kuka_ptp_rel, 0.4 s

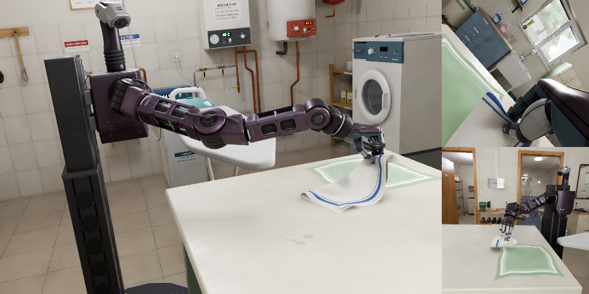R joints 63 50 -30 41 -120 42 155, 654 -537 80, 33 -21 -92, 94 -4 35, 1, tips 12 25 104, 19 38 104, 6 39 106, -8 36 47, -18 35 43. Torso joints 631. Camera 39 -1390 425, 23 93 -27, 96 -26 -9

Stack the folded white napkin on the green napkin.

PTP_REL {A1 2.39, A2 -6.67, A3 -1.76, A4 -0.92, A5 -0.50, A6 -1.05, A7 -1.90}
GRIP(0.0)
